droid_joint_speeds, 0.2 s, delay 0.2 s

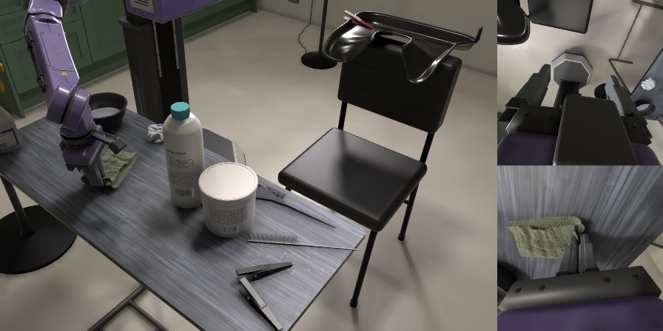R joints 114 75 38 57 90 92 -84, 421 -654 773, -8 14 -99, 49 -86 -16, 7. L joints 141 -7 41 64 10 -97 70, 530 -18 1045, 0 0 -100, 0 -100 0, 94. Torso joints 655. Camera 1165 -1053 1430, -48 61 -62, 78 62 1

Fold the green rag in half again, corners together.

[0.56, 0.63, 0.19, 0.86, -1.09, 0.59, 0.48, 0.94, -0.01, 0.00, 0.00, -0.01, 0.00, 0.00, 0.00, 0.00, 0.000]
